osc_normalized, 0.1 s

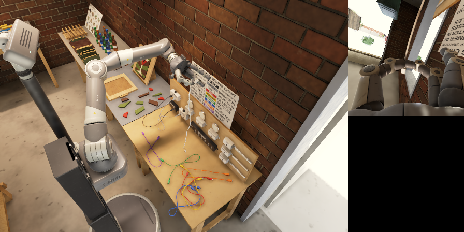R 621 -10 1523, 3 -95 -30, 95 12 -29, 0, tips 0 -13 159, 30 94 176, 0 5 161, -30 95 176. Base. Camera 19 -713 2280, 38 56 -74, 83 -56 0

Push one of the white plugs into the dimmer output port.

[-0.004, 0.014, -0.104, 0.046, -0.054, -0.001, 1.00, 0.000, 0.000, 0.000, 0.000, 0.000, 0.000, 0.000, 0.000, 0.000, 0.000, 0.000, 0.000, 0.000, 0.000, 0.000]
